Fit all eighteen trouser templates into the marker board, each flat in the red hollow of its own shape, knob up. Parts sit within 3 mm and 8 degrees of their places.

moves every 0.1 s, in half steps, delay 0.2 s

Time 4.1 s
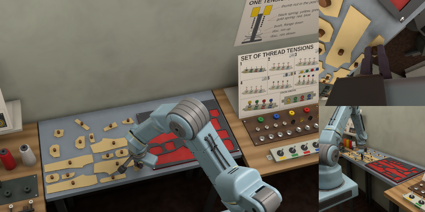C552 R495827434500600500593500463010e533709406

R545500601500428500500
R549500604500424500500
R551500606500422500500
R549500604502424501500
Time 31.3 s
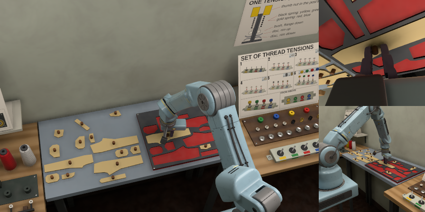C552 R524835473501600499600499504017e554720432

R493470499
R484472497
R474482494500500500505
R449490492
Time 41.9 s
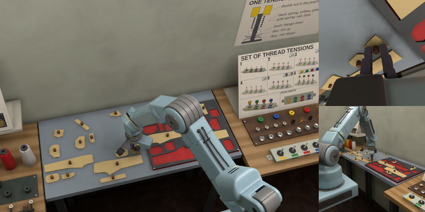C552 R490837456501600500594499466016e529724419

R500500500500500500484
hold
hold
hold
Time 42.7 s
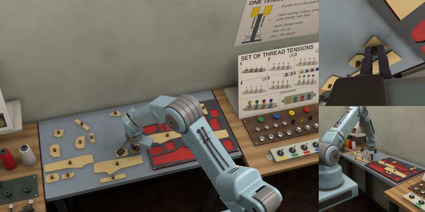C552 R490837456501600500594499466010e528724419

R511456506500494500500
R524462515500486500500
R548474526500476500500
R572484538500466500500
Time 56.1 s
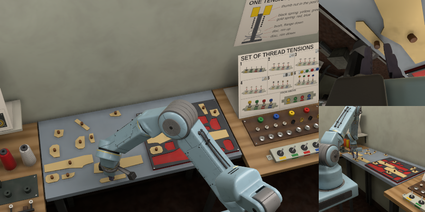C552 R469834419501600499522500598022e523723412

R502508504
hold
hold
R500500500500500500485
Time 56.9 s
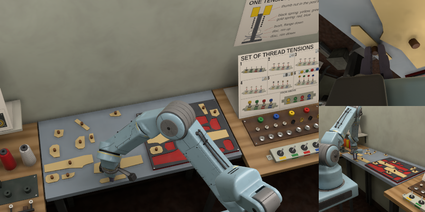C552 R470837420501600499522500598011e523724413

hold
R500480500
R502462501
R510456503500508500500
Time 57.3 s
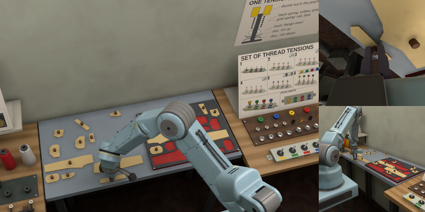C552 R470837420501600499522500598010e523723412

R525462507500522500500
R549472516500542500500
R571484524500560500500
R590494532500578500500
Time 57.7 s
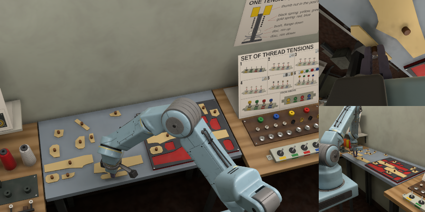C552 R473828421500600500533500594010e529716410

R605498536500592500500
R611500538500594500500
R611500538498594499500
R611500538498596499500
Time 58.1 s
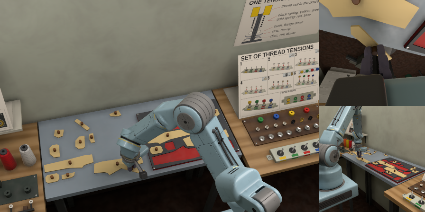C552 R494826428500600500582500558010e538708409

R613500538500598500500
R612500537500596500500
R612500537500596500500
R611500538500594500500e550488518
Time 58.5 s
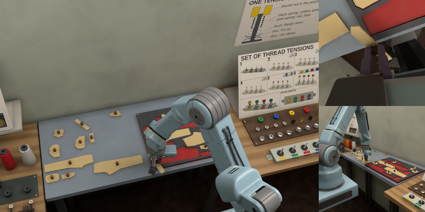C552 R518826436500600500599500489010e547703410

R611500538500596500500
R611500538500594500500
R609500537500594500500
R612504537500594500500
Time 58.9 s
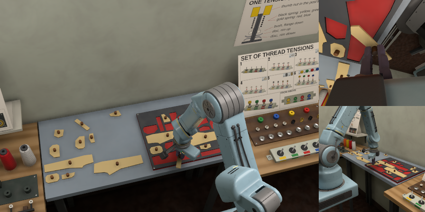C552 R542826445500600500567500426010e558701414

R607508536500590500500
R591512530500578500500
R571514524500560500500
R547512515500538500500
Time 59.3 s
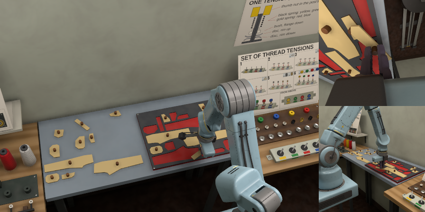C552 R565827453500600500504500400010e567702419

R524508509500520500500
R507504503
R502502501500502500500
hold
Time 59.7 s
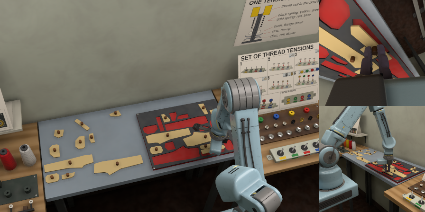C552 R573830455500600500478500402010e569704422

hold
R500508500
R500516497500502500500
R501518498
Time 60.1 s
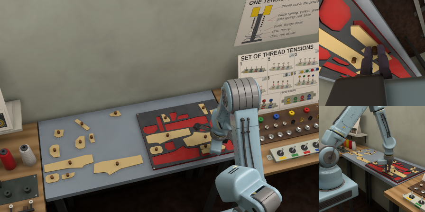C552 R574830455500600500478500402010e569705423

R500514500
R499512502
R498510499
R500506500
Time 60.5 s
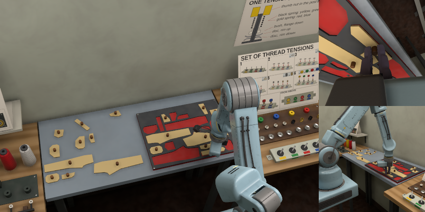C552 R574834455500600500477500403010e570707425

R500502500
hold
hold
R500500500500500500510
R500500500500500500506
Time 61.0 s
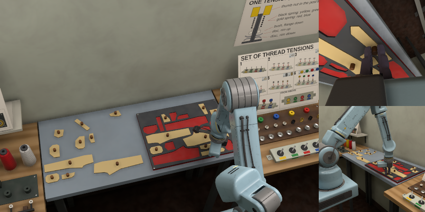C552 R574835455500600500477500403010e570707426

hold
hold
R500492500
R500476503
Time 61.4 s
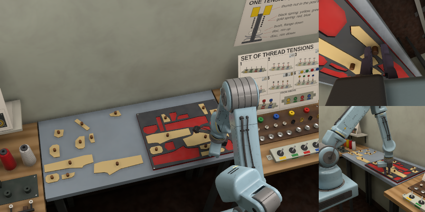C552 R574835455500600500477500403017e570707426

R493470502
R483478499500496500500
R461488494500494500505
R434492490500490500500
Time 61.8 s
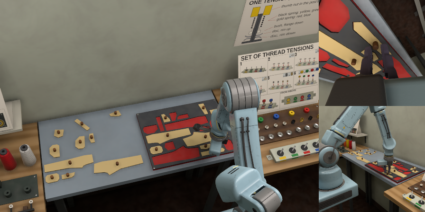C552 R573830456500600500478500403017e568704422

R408494487498486499500
R390496483500484500500
R381500481500482500500e432506473
R379500481500482500500
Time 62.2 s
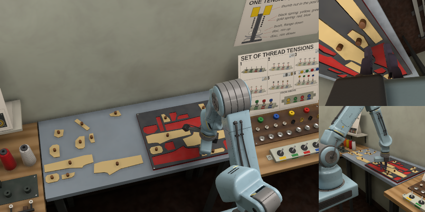C552 R557828453500600500486500401022e555704416

R379500481500482500500
R379500481500482500500
R379500481500482500500
R377500480499480502500
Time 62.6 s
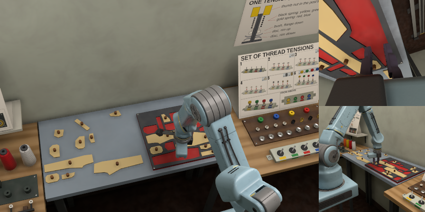C552 R531828449501600500500500400022e540706409

R380500480499480502500
R379500481500482500500
R379502481500482500500
R381504481500482500500
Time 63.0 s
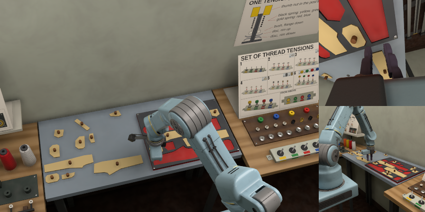C552 R504828445501600499514499401022e526712402

R395510484500484500500e456538487
R413514486502486501500e464536494
R438514491500490503500
R462510493499494502500
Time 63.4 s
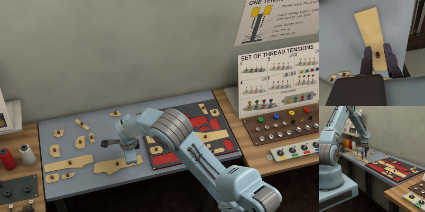C552 R480830441501600499526499404022e516720398

R483506499
R494502501
hold
hold
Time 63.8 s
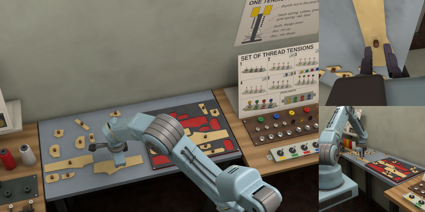C552 R473832440501600499530499405022e513723398

hold
R500508500
R500518500502500501500
R501522498
R503520497501500498494
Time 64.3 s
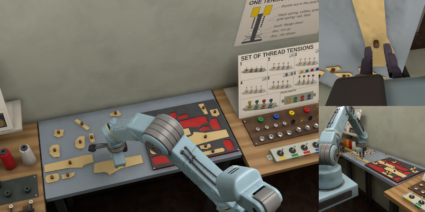C552 R473834439500600499530499405022e513724399

R501514498
R500508497
hold
hold
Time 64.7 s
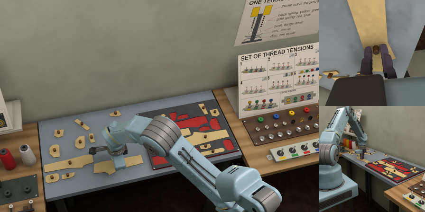C552 R473837439501600500530500405016e511726399

R500500500500500500485
hold
hold
hold
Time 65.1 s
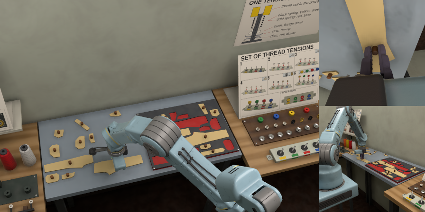C552 R473837439501600500530500405011e511726399

hold
hold
R500480500
R502460501500498500500
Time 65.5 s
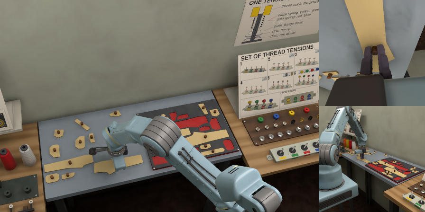C552 R473837439501600500530500405010e511726399

R507456501500490500500
R516462503500478500500
R529472503500458500500
R542482506500440500500
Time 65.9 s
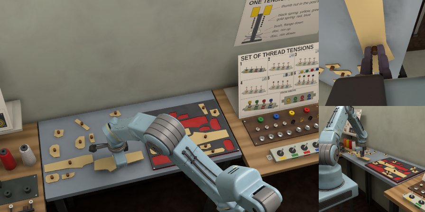C552 R475829439501600500538500407010e515720398

R555494509500422500500
R562498509500412500500
R565500509500406500500
R568500509500404500500
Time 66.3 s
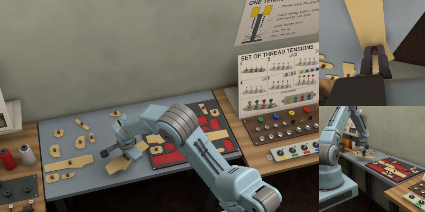C552 R486826441500600500581500441010e526714404

R566500507501406498500
R566500507501404498500
R565500509500404500500
R566500510500404500500
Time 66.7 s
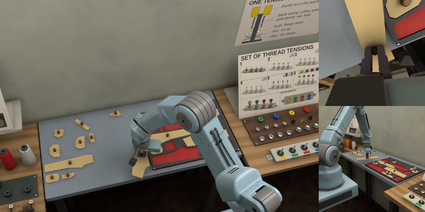C552 R500826442500600500599500510010e538710412

R568500509500404500500e572490535
R566500507500404500500e573492534
R568500509500404500500
R566500507500406500500
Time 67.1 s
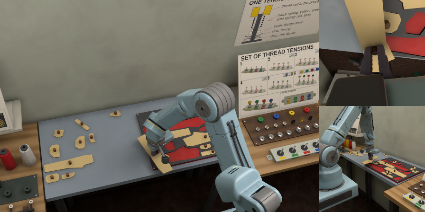C552 R515826444500600499567501574010e554708420

R566504507501406498500
R563506508501412498500
R553510507500422500500
R542514506500440500500
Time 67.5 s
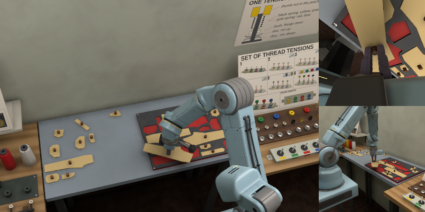C552 R529827446500600499503501600010e567707425

R527514504500462500500
R514510501500480500500
R506504499500492500500
hold
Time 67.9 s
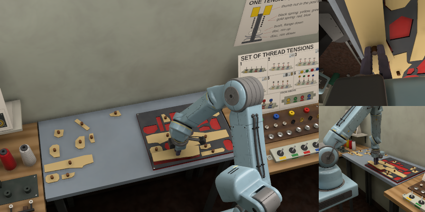C552 R535830447500600499471501596010e573709428

R500500500500500500500
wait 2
R502508501
R500518503
R499518502
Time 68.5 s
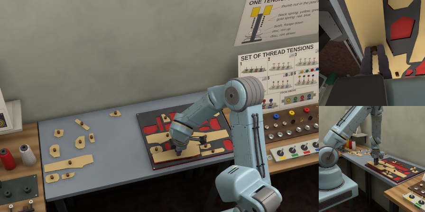C552 R535830447500600499470501595010e573709428

R498514499
R500512500
R500512500
hold
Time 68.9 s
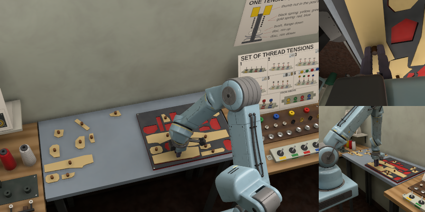C552 R535834447500600499470501595010e571711430

hold
hold
R500502500500498500510
R500502500500498500506
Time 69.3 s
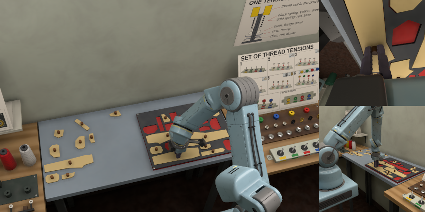C552 R535835447500600499470501595010e570712430

hold
hold
R500490500
R501474498
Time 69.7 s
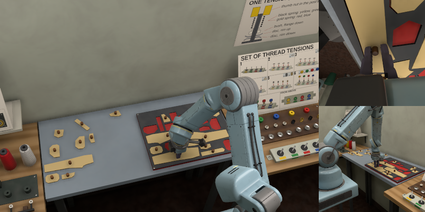C552 R535835447500600499469501595016e570712430

R494470495
R481478495500498500500
R457486496500494500505
R430490494500490500500
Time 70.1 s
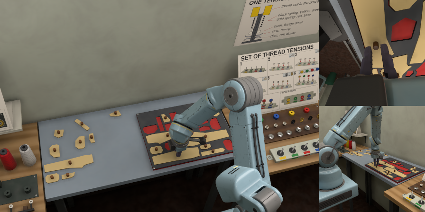C552 R534830446500600499469501595016e572709428

R402496490500486500500
R381498488500484500500
R369500487500482500500
R371500488500482500500e428540506
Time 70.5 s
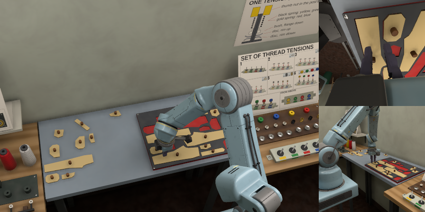C552 R514828444500600499460501592021e560712428

R372500486500482500500e428544503
R368500485500482500500e422548498
R368500485500482500500
R371498488502482501500
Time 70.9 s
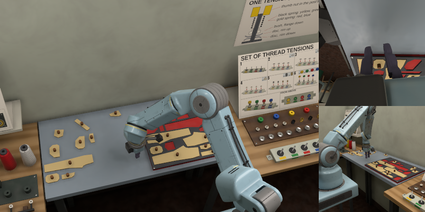C552 R485829441501600499448501585021e544722428

R368498488502482501500
R369500487502482501500
R375502486500484500500
R391504489500486500500
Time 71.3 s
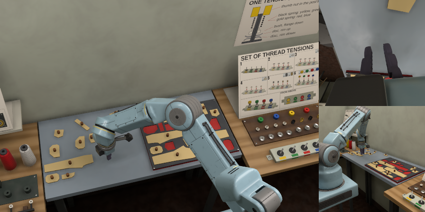C552 R457828438501600500436501577021e525735424

R398506492502486501500
R413510493502488501500
R425514494502490501500
R447512496500492503500
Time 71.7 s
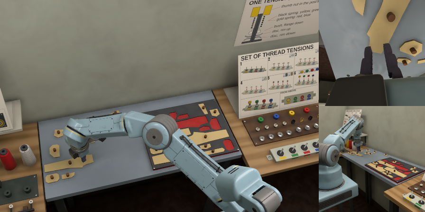C552 R435830436501600500429501570021e509752415

R470510499
R489506501500498500500
hold
hold
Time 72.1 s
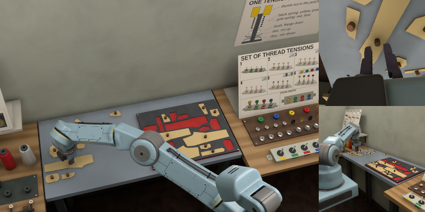C552 R427832435501600500426501567021e502762410

R499498502
hold
hold
R500508500
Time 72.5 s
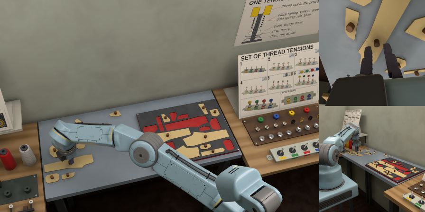C552 R427832435501600500426501567021e502763410

R497518500
R497522500
R497520500500500500494
R497514503
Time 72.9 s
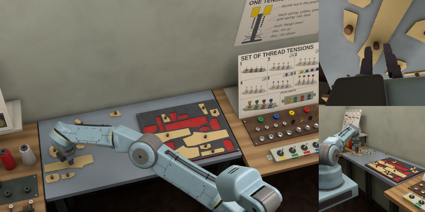C552 R426835435501600500426501567021e501765410

R497508503
hold
hold
R500500500500500500485
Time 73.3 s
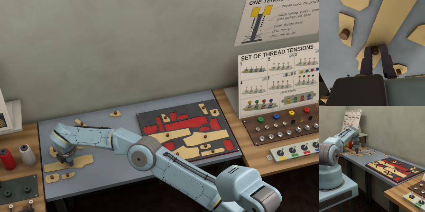C552 R426837436501600500426501567015e501767409

hold
hold
hold
hold
